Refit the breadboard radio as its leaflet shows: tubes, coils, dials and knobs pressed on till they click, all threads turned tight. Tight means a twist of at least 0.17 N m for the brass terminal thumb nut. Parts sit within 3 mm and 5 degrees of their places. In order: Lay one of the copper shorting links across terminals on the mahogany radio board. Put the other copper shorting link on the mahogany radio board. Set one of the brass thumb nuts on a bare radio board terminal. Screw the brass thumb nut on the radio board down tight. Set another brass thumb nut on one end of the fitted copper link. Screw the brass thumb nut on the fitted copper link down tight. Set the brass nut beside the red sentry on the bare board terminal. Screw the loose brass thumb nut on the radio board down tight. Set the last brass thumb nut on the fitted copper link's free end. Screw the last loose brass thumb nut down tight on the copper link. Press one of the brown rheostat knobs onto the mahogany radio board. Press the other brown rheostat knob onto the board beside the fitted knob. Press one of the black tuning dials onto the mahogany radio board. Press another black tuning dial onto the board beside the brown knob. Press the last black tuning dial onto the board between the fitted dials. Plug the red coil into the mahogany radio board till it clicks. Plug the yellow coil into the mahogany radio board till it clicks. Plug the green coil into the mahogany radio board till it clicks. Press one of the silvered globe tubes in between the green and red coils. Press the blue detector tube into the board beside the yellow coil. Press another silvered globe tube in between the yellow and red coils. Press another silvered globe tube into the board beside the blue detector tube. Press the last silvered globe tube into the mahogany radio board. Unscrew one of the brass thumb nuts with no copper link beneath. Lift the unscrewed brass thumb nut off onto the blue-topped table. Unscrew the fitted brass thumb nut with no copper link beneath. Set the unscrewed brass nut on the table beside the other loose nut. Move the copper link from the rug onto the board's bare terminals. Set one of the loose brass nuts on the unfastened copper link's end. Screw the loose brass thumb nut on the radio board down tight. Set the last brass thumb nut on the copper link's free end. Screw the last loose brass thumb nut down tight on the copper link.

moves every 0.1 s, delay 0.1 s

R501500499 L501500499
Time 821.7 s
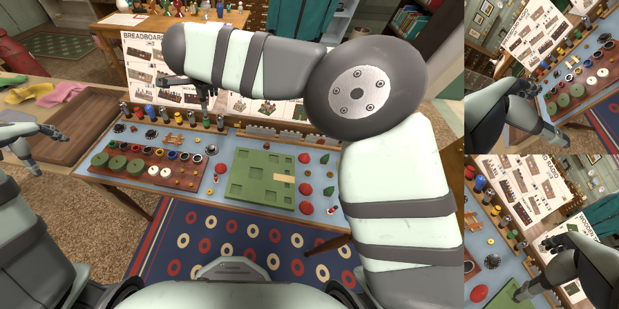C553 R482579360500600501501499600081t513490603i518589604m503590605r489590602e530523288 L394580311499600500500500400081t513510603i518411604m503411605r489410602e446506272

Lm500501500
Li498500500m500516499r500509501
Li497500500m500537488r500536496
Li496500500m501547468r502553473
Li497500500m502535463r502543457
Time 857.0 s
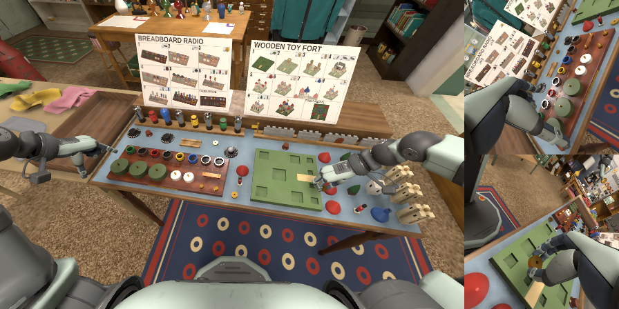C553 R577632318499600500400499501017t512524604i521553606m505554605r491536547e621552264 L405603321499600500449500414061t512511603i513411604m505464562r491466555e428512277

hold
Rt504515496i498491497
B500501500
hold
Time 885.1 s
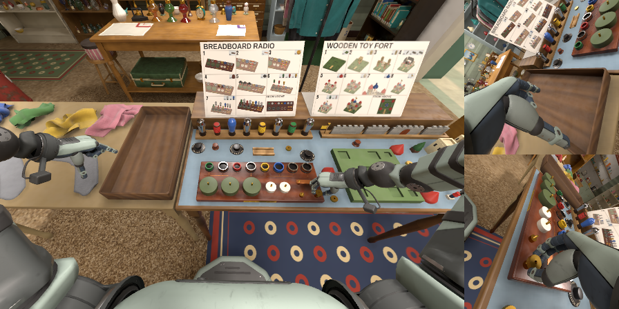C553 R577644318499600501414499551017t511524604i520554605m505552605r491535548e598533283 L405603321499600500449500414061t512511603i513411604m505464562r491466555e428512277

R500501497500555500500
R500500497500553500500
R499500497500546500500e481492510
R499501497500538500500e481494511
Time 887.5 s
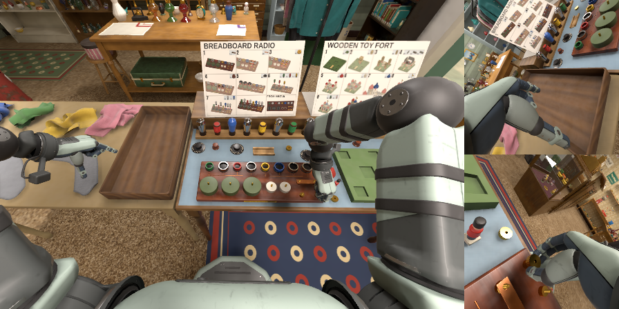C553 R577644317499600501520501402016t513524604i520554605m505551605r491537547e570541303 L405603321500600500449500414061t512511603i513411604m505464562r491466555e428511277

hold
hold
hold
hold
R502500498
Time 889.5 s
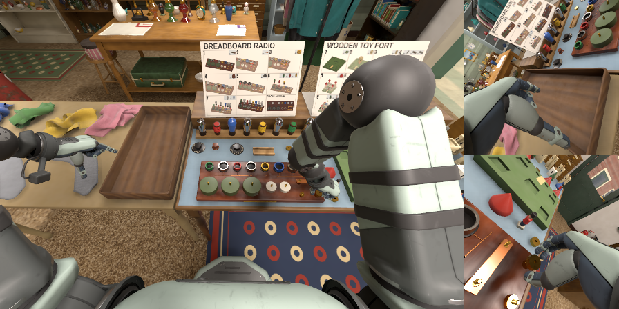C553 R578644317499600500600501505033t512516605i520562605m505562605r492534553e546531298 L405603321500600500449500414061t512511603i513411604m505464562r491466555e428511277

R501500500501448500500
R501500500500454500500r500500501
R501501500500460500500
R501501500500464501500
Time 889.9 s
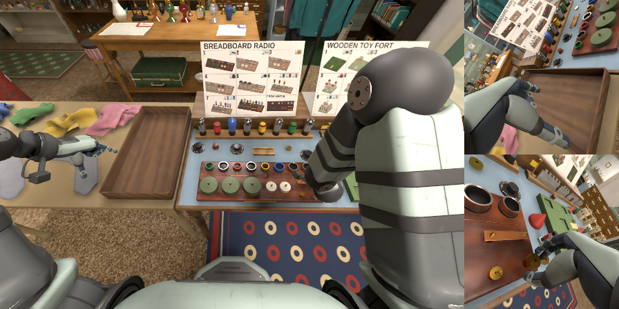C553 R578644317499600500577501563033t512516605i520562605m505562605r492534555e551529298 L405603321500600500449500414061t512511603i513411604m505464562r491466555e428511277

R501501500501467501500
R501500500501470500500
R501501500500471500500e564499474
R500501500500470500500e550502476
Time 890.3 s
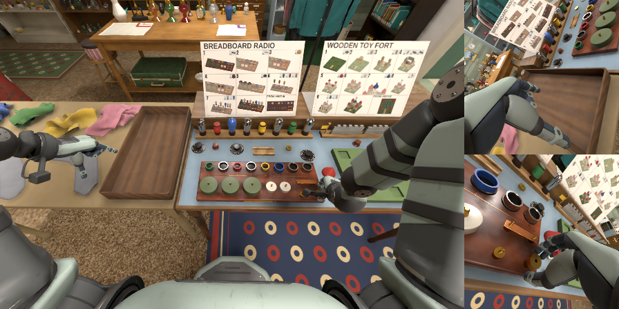C553 R578643317499600501539500592033t512516605i520562605m505562605r492534555e575526292 L405603321500600500449500414061t512511603i513411604m505464562r491466555e428511277

R499501500500466500500e534504483
R499500501501463500500e522505489
R500499501501459500500
R500500500501453500500
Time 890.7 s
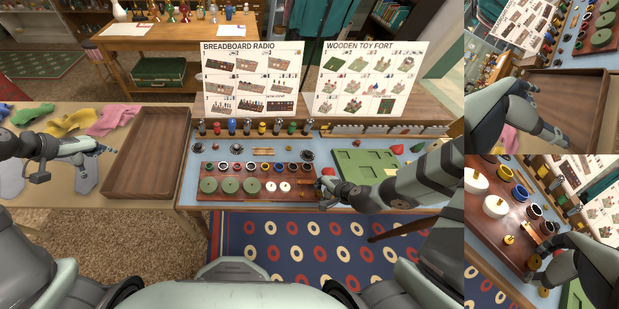C553 R578644318499600501494499600033t512516605i520562605m505562605r492534555e591528285 L405603321499600500449500414061t512511603i513411604m505464562r491466555e428512277

R499501500500449500500
R500501500500447500500
R500501500500446500500
R499501499500446500500
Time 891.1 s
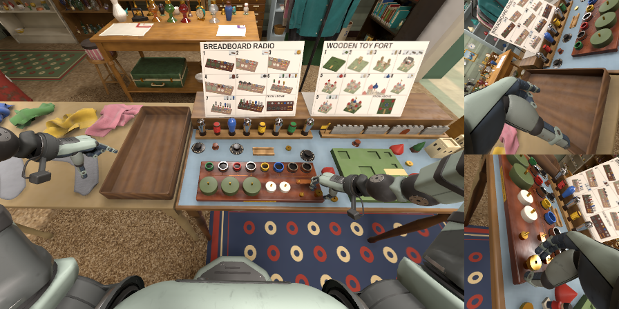C553 R578643318499600501430498571033t512516605i520562605m505562605r492534555e596532284 L405603321499600500449500414061t512511603i513411604m505464562r491466555e428512277

R499501498500447500500
R499501499499447500500
R499501499499447500500
R499501498500447500500
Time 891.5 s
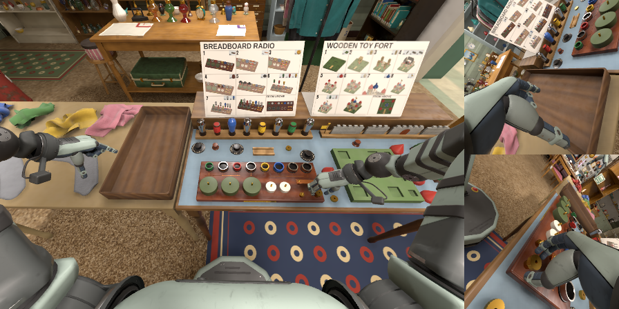C553 R578644318499600502400499500033t512516605i520562605m505562605r492534555e590537292 L405603321499600500449500414061t512511603i513411604m505464562r491466555e428511277

R499501498500447500500
R499501498500448499500
R499501498500447499500
R499501498500447500500
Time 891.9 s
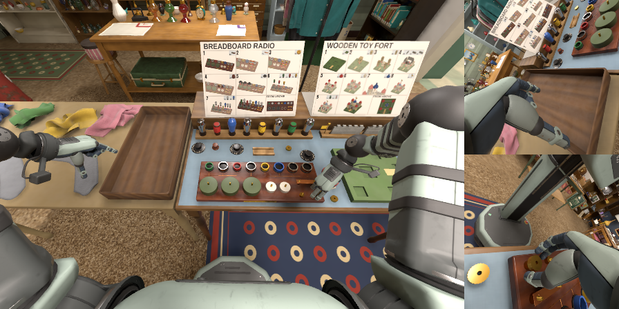C553 R578644318498600501428500430033t512516605i520562605m505562605r492534555e575543302 L405603321499600500449500414061t512511603i513411604m505464562r491466555e428511277

R499501499499458500500
R500501499500478500500
hold
R501501499500500500500
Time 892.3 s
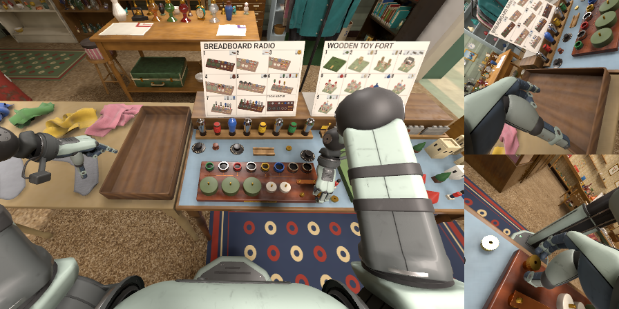C553 R578644317498600501479500402033t512516605i520562605m505562605r492534555e556547307 L405604321500600500449500414061t512511603i513411604m505464562r491466555e429511277

hold
R500501499
hold
hold
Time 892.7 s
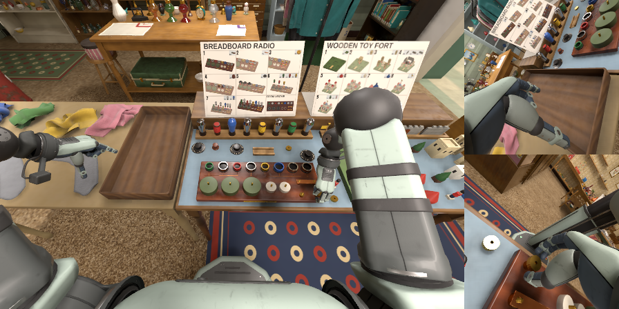C553 R578644317498600501479500402033t512516605i520562605m505562605r492534555e555547307 L405603321499600500449500414061t512511603i513411604m505464562r491466555e428511277

hold
R500501499
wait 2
Rt500504500i500497500m500497500
R500501499500501500500t500508500i500494500m500494500
Rt500511500i500491500m500491500
R501501499500501500500t500506500i500495500m500495500
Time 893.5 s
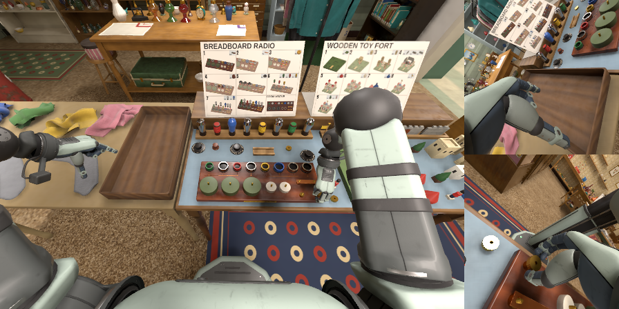C553 R578644317498600500479500402027t512519605i520559605m505559605r492534555e555547307 L405603321500600500449500414061t512511603i513411604m505464562r491466555e428511277

Rt500500499i500495500m500495500
Rt501506498i499498499m500499499
Rt502514496i499495498m500496498r500500498
R500500499500504500500t503521494i499493498m500494497
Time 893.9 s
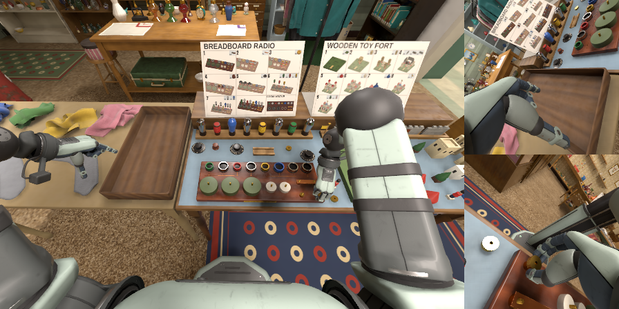C553 R578644317498600500478500403020t512521605i520554605m505553605r492534555e556547307 L405603321500600500449500414061t512511603i513411604m505464562r491466555e428511277

R500500499500522500500t503522494i499492498r500500497
R501500499501542500500
R501500499501553500500t503520493r500500498
R501500499500555501500i498491497m499493497r500500498
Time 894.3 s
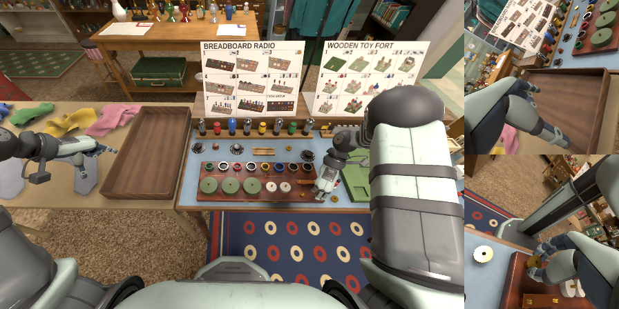C553 R578644317499600501441500419017t511524605i520554605m505553605r492534552e567545305 L405603321500600500449500414061t512511603i513411604m505464562r491466555e428511277

R501500499500554501500t504519494r500500498
R500500499500555500500
R500500499500555500500t504518494r500501498
R500500499500554501500
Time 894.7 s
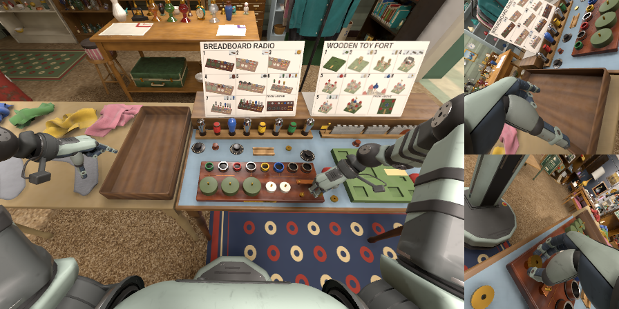C553 R578644318499600501401499485017t512524604i520555605m504553605r492534550e586540296 L405603321499600500449500414061t512511603i513411604m505464562r491466555e428511277

R501500499500555500500
R501500499500555500500r500501498
R500500498500555500500
R500500498500554500500
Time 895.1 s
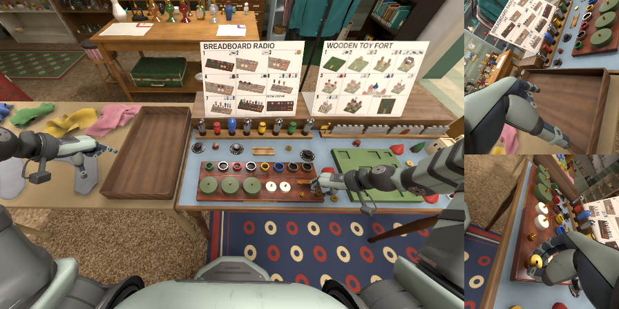C553 R578644318499600501420499560017t512524604i520555605m504553604r492535548e595534286 L405603321499600500449500414061t512511603i513411604m505464562r491466555e428511277

R500500498500554500500
R500500498500552500500
R500500498500545499500e484492506
R500501498500538499500e484493507
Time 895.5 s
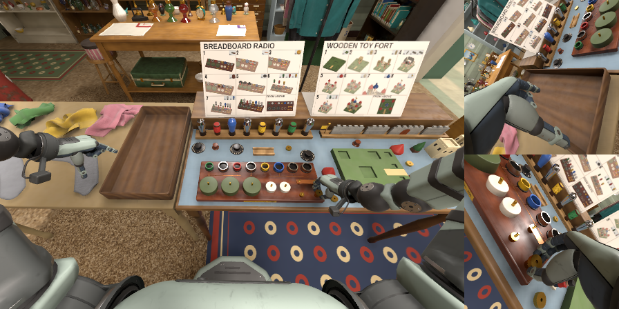C553 R578644318498600500483499599017t512525604i520555605m504554605r492535547e594530284 L405603321499600500449500414061t512511603i513411604m505464562r491466555e428512277

R500501497500534499500e479494510
R501501497500532500500e468495517
R500500498500530500500t501517494i498488496r500501500
R500501498500529499500
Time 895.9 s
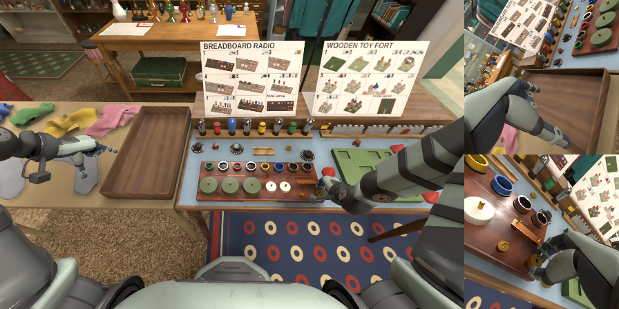C553 R578644317498600501532500595017t514525604i520556605m504554605r492535547e585528288 L405603321499600500449500414061t512511603i513411604m505464562r491466555e428511277

R500501498499529499500
R500500498499533500500
R501500498500539500500
R501501498500544499500
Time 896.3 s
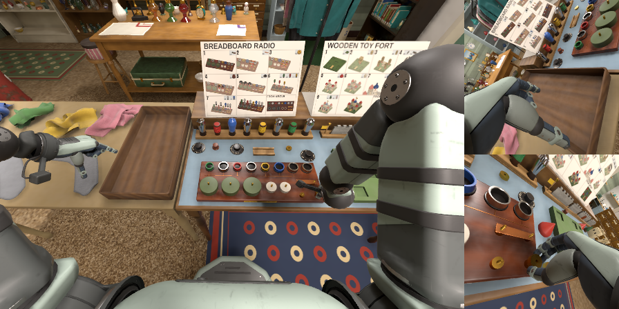C553 R578644317498600500570501572017t513525604i520556605m504554605r492536547e559528297 L405603321499600500449500414061t512511603i513411604m505464562r491466555e428511277

R500501498500549499500
R500500499500552500500t501515496i499489497m501496499
R500500499500554500500t501516495
R500500499500555500500t502517494m500495498
